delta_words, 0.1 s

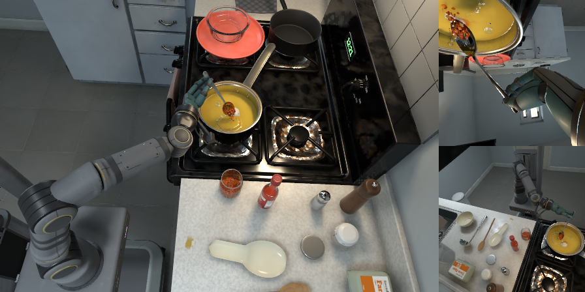R 6 687 599, 61 -35 71, -47 56 68, 0, tips 13 34 104, 20 45 105, 6 45 105. Camera 1833, 5 87 49, 100 -5 0

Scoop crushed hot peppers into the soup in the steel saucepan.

R right 13 up 8 near 10 tipaway 8 cw 1 tipleft 8t500507497i499494498m500498499
